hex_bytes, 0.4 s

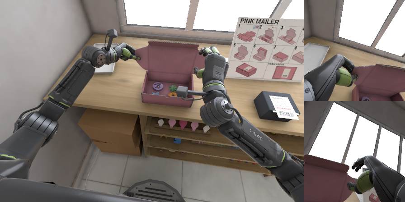R 174 328 424, -8 50 86, 32 -81 50, 42, tips 15 19 124, 24 76 125, 6 75 126, -10 40 66, -22 38 59. L -64 414 573, 80 58 17, 20 1 -98, 0, tips 13 -42 123, 22 -53 124, 4 -55 125, -10 -43 56, -22 -42 51. Base. Head 8 53. Camera 1373, 0 80 60, 100 0 0

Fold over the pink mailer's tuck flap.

50A87F82ABC3A0EB8A8F6800800800800800800800800800800800800800800800803802803800800800FFF800800800800800800800800800800800800800800800800800800800800
